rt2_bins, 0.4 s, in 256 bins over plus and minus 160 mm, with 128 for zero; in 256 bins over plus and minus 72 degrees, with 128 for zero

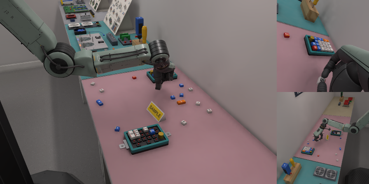R 624 287 51, 1 3 -100, 24 97 4, 4, tips 22 39 129, 24 70 131, 8 53 77, -13 50 68. Base. Camera 647 -620 603, -12 83 -54, 99 14 0

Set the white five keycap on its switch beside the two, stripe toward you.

0 119 74 129 128 128 72 255 128 128 128 128 128 128 128 128 128 128 129 128 128 128 128
